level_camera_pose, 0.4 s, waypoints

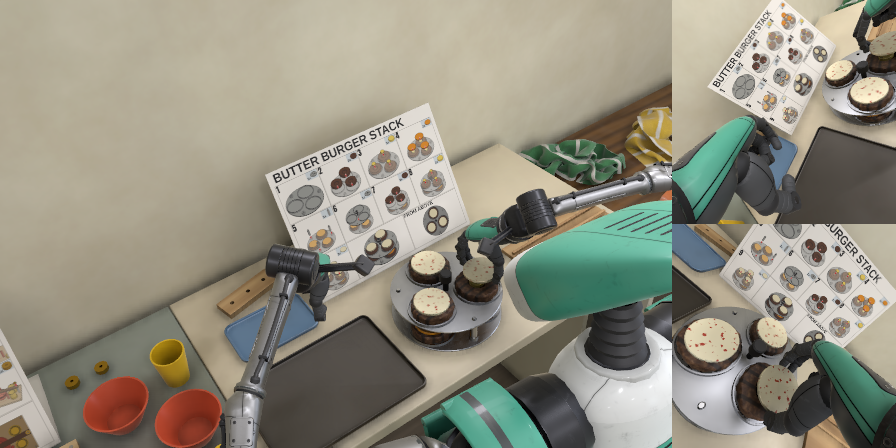R 184 929 936, 1 100 1, -61 0 79, 63, tips 15 8 124, 23 86 125, 6 86 126, -10 41 60, -22 40 55. L -115 844 796, 0 100 0, -5 0 -100, 23, tips 17 -21 106, 16 -73 108, 6 -44 74, -10 -40 66, -21 -40 59. Base. Camera 1038, -7 64 76, 99 11 0
R546732484501600501439500579063t500500500i500500500m500500500r500500500l500500500 L471711449500600500495500400023t500500500i500500500m500500500r500500500l500500500 B500500500

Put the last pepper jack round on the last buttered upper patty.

R544735482500600500440500580048t500505500i501498500m500498500 Li500500499l500500499
